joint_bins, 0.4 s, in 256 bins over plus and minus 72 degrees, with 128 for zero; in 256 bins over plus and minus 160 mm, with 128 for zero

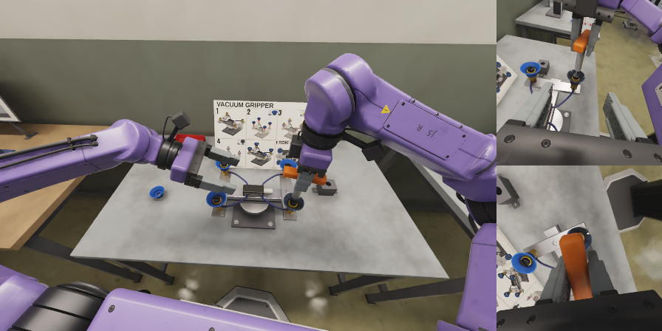R joints 104 33 108 110 57 141 126, 385 -76 285, -1 1 -100, -99 13 1, 28. L joints 169 74 25 136 -4 -45 131, 365 89 301, 9 -91 -40, -99 -10 0, 74. Torso joints 685. Base. Head 9 48. Camera 128 13 600, 67 11 -74, 16 -99 0

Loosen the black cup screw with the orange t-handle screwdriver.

133 129 122 129 136 120 79 1 128 128 128 128 128 128 128 201 128 128 128 128 128 128
